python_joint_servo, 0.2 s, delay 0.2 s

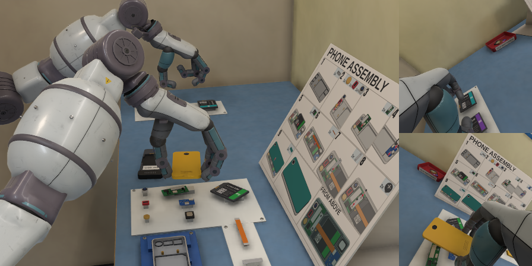R joints 60 23 -44 117 13 -101 52, 679 -37 88, -1 0 -100, 100 -8 -1, 52, tips 21 20 153, 30 93 155, 6 94 154. L joints 39 34 11 106 33 -83 3, 710 487 79, 4 0 -100, -100 -6 -4, 26, tips 24 -26 133, 25 -90 135, 8 -55 93. Torso joints 456. Base. Camera 634 -887 527, 8 91 -40, 99 -10 -4
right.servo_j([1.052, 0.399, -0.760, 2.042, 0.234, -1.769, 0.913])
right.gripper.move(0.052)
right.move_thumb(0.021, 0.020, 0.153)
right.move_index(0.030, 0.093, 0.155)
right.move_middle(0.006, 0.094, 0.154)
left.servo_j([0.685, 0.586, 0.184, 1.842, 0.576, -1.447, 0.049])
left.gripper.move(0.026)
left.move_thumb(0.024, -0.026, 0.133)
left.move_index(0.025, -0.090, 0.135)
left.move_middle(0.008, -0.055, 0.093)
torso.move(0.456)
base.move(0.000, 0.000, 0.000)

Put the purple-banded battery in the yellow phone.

right.servo_j([1.053, 0.399, -0.761, 2.043, 0.233, -1.770, 0.914])
right.gripper.move(0.038)
right.move_thumb(0.022, 0.027, 0.152)
right.move_index(0.030, 0.088, 0.154)
right.move_middle(0.006, 0.092, 0.154)
left.servo_j([0.626, 0.581, 0.218, 1.851, 0.550, -1.423, 0.076])
left.move_middle(0.009, -0.054, 0.092)
